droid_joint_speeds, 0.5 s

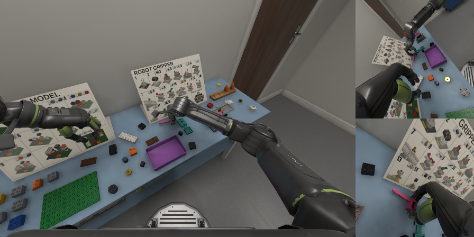R joints 60 12 -72 83 30 -71 51, 558 32 866, 1 -1 -100, 96 28 1, 27, tips 15 26 124, 23 68 125, 6 68 125, -9 41 58, -21 41 53. L joints 73 96 -65 130 107 -60 -18, 334 300 1039, 0 1 -100, -64 77 0, 17, tips 15 -31 124, 24 -63 125, 7 -63 125, -10 -40 66, -21 -39 59. Torso joints 436. Base. Head 0 49. Camera 101 3 1402, 66 0 -75, 0 -100 0

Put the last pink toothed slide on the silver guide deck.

[0.10, 0.57, 0.18, 0.79, 0.34, -0.30, -0.06, 0.87, 0.000, 0.000, 0.000, 0.000, 0.000, 0.000, 0.000, 0.000, 0.000, -0.001, 0.005, -0.004, 0.000, 0.002, -0.004, 0.00, 0.00, 0.00, 0.00, 0.00, 0.00, 0.00, 0.83, 0.000, 0.000, 0.000, 0.000, 0.000, 0.000, 0.000, 0.000, 0.000, 0.000, 0.000, 0.000, 0.000, 0.000, 0.000, -0.001, 0.000, 0.000, 0.000, 0.00, 0.00]
